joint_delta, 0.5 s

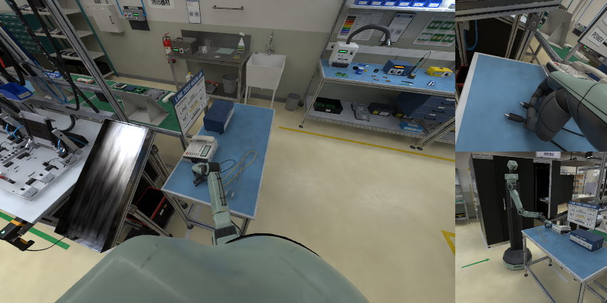R joints -51 16 78 23 -63 -25, 370 519 -2, -13 4 -99, 26 97 1, 0, tips 22 43 128, 25 66 131, 8 53 84, -13 49 75. Torso joints 780. Base. Head 39 49. Camera 91 48 877, 51 41 -76, 62 -78 0

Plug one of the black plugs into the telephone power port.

R502496546487463523501t503521488i504479486m500501493r500501494
